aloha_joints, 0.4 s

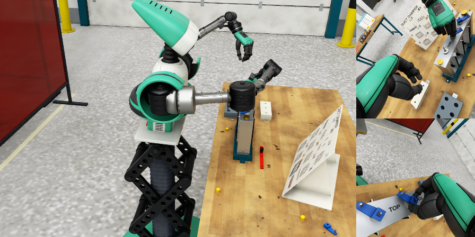R joints 97 -1 -92 71 130 -73 -67, 352 184 237, -2 0 -100, -69 72 2, 5, tips 15 34 124, 15 62 125, 7 45 63, -11 43 55, -22 42 51. L joints 130 109 -93 115 110 -91 -23, 314 429 356, -1 0 -100, -82 57 0, 8, tips 15 -36 124, 24 -58 125, 6 -58 126, -10 -40 66, -22 -39 59. Torso joints 345. Base. Camera 269 -1426 1012, -13 86 -49, 99 16 0
[2.268, 1.908, -1.631, 2.009, 1.912, -1.590, -0.393, 0.08, 0.015, -0.036, 0.124, 0.024, -0.058, 0.125, 0.006, -0.058, 0.126, -0.010, -0.040, 0.066, -0.022, -0.039, 0.059, 1.685, -0.023, -1.603, 1.240, 2.263, -1.277, -1.163, 0.05, 0.015, 0.034, 0.124, 0.015, 0.062, 0.125, 0.007, 0.045, 0.063, -0.011, 0.043, 0.055, -0.022, 0.042, 0.051, 0.345, 0.000, 0.000, 0.000]

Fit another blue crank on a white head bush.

[2.268, 1.908, -1.631, 2.009, 1.912, -1.590, -0.393, 0.08, 0.015, -0.036, 0.124, 0.024, -0.058, 0.126, 0.006, -0.059, 0.125, -0.010, -0.040, 0.066, -0.021, -0.039, 0.060, 1.676, -0.020, -1.607, 1.246, 2.256, -1.269, -1.165, 0.00, 0.016, 0.043, 0.122, 0.017, 0.054, 0.123, 0.007, 0.045, 0.063, -0.011, 0.043, 0.055, -0.022, 0.042, 0.051, 0.345, 0.000, 0.000, 0.000]
